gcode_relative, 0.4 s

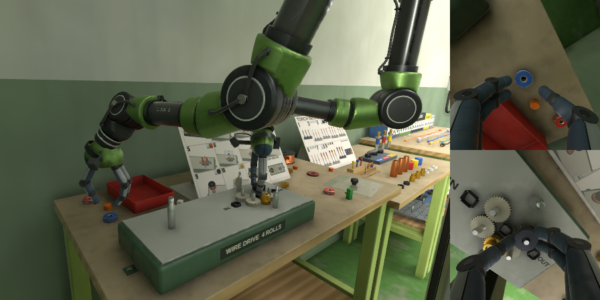R 347 3 90, 2 0 -100, 60 -80 2, 28, tips 0 -23 145, 12 22 147, -12 23 146. L 631 277 61, 0 0 -100, 80 60 0, 39, tips 0 29 145, 12 -28 147, -12 -28 147. Base. Camera 4 641 360, 57 -79 -24, -81 -59 3

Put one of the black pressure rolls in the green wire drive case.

T1 G91 G1 X-0.8 Y0.1 Z-0.5 A0.0 B0.0 C0.0 S12.9
T2 G91 G1 X0.0 Y0.0 Z0.0 A0.0 B0.0 C0.0 S39.5
